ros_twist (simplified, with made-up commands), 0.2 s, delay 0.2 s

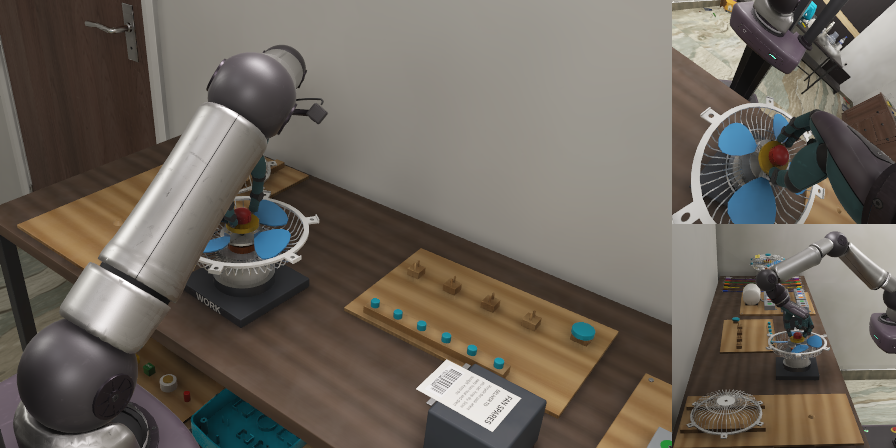R 491 212 156, 0 0 -100, -100 0 0, 39, tips 15 20 125, 24 73 126, 6 74 125, -10 40 66, -22 39 60. Base. Camera -205 -542 751, 67 53 -52, 64 -77 3

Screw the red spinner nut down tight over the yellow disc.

twist: {linear: {x: 0.000, y: 0.000, z: 0.000}, angular: {x: 0.00, y: 0.00, z: 0.00}}
gripper: {position: 0.031}
thumb: {thumb_x: 0.001, thumb_y: 0.029, thumb_z: 0.000}
index: {index_x: 0.001, index_y: -0.032, index_z: 0.000}
middle: {middle_x: 0.004, middle_y: -0.028, middle_z: 0.000}
ring: {ring_x: 0.000, ring_y: 0.000, ring_z: 0.000}
little: {little_x: 0.000, little_y: 0.000, little_z: 0.000}
cmd_vel: {linear: {x: 0.000, y: 0.000}, angular: {z: 0.00}}
